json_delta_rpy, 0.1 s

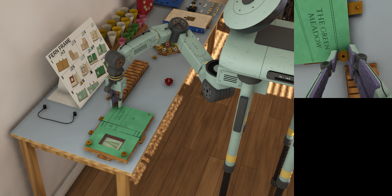R 673 101 50, 0 0 -100, 99 -12 0, 22. Base. Camera 32 1347 1220, 28 -72 -63, -93 -38 1

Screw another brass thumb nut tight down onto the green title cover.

{"arm": {"position": {"x": 0.7, "y": -0.5, "z": 0.0}, "rotation": {"roll": 0.0, "pitch": 0.0, "yaw": 12.3}, "grip": 0.27}}
